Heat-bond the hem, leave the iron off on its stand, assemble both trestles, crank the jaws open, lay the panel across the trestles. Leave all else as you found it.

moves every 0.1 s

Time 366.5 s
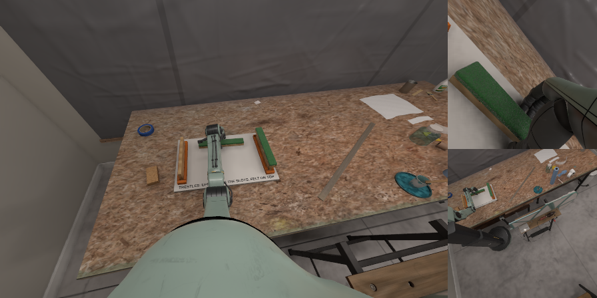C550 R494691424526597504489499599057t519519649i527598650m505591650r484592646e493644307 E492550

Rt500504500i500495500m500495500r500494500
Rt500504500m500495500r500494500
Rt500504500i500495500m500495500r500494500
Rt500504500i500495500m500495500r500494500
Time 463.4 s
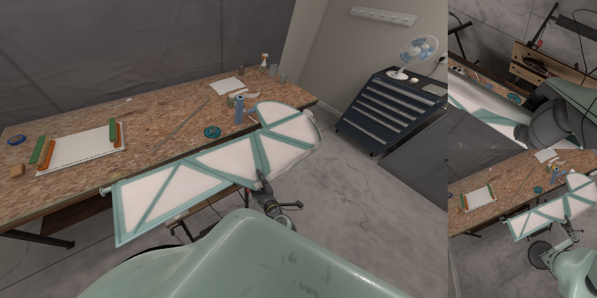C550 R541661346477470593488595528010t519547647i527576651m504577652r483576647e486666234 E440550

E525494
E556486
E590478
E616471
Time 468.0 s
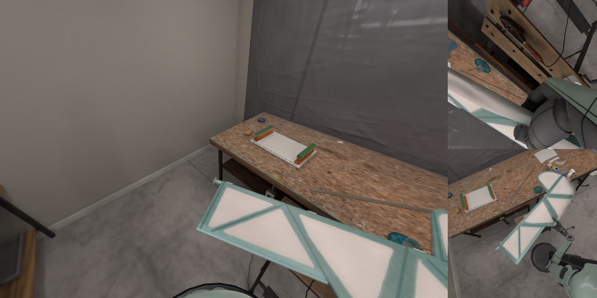C537 R616665267557464574517593532010t519547647i527576651m504577652r483576647e493671242 E492537

B501501502
B502501504
B503501506
B504501508
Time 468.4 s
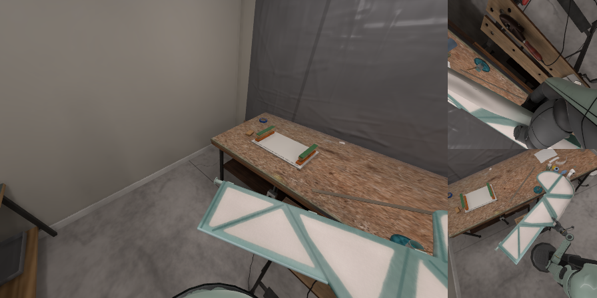C537 R616665267557464574517593532010t519547647i527576651m505577652r483576647e492671242 E492537

R499496502 B506501510
B508501511
B508501512
R499496501 B509501514
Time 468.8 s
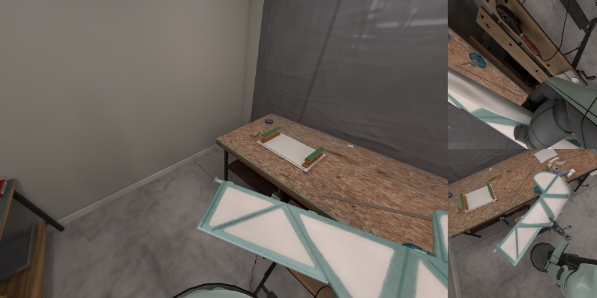C537 R616665267557464574517593532010t519547647i527576651m504577652r483576647e493671242 E492537

B509501515
B510501515
B510501515
B509501514
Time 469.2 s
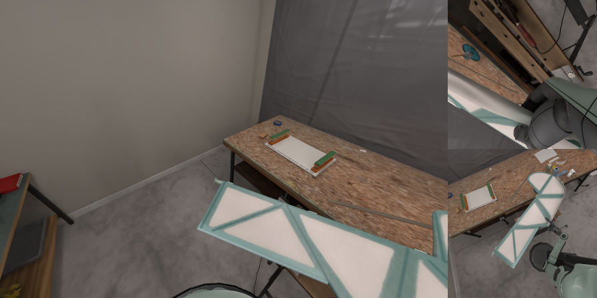C537 R616665267557464574517593532010t519547647i527576651m504577652r483576647e493671242 E492537

B509501514
B508501514
B507501512
B506501510
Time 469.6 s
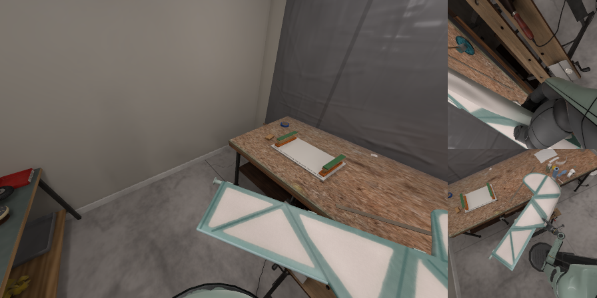C537 R616665267557464574517593532011t519547647i527576651m504577652r483576647e493671242 E492537

B505501509
B503501506
B502501504
hold
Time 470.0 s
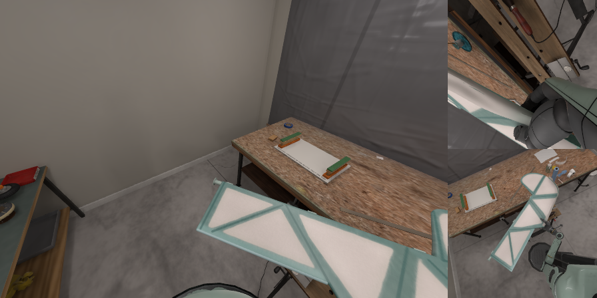C537 R616665267557464574517593532011t519547647i527576651m504577652r483576647e493671242 E492537

B501501504
B502501507
B504501508
B506501509
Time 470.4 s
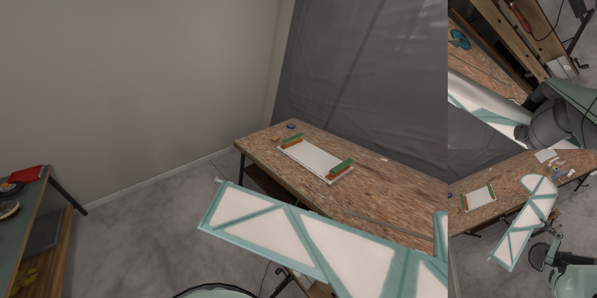C537 R616665267557464574517593532010t519547647i527576651m505577652r483576647e492671242 E492537

B507501510
B508501511
B508501512
B509501513
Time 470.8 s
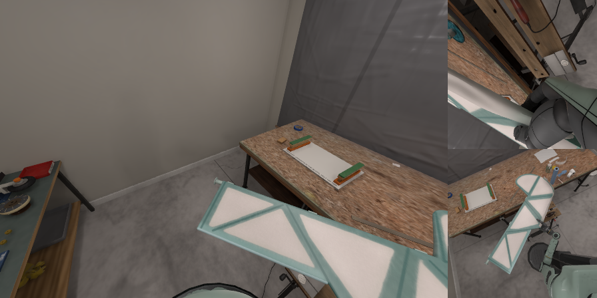C537 R616665267557464574517593532011t519547647i527576651m504577652r483576647e493671242 E492537

B509501514
B510501515
B509501515
B509501513
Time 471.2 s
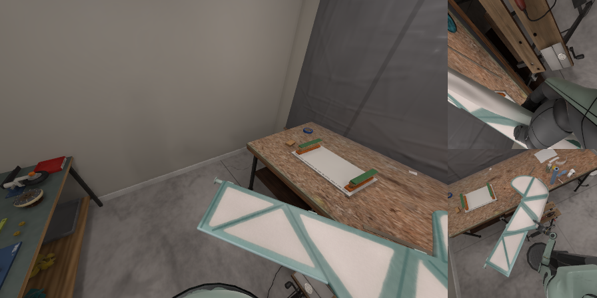C537 R616665267557464574517593532011t519547647i527576651m504577652r483576647e493671242 E492537

B508501512
B507501511
B506501510
B505501509
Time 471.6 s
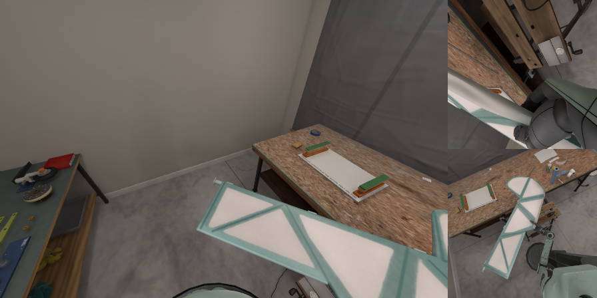C537 R616665267557464574517593532011t519547647i527576651m504577652r483576647e493671242 E492537

B504501507
B502501505
hold
B500501504
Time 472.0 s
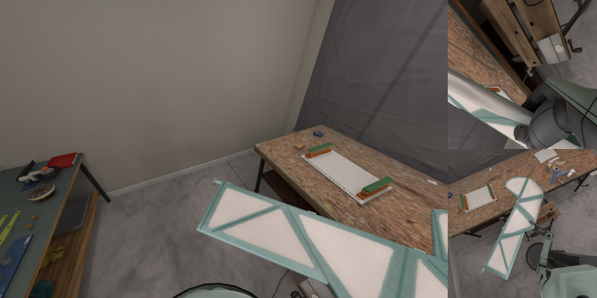C537 R616665267557464574517593532011t519547647i527576651m504577652r483576647e493671242 E492537

R499496500508500497500 B502501507
B504501508
B505501508
B506501509
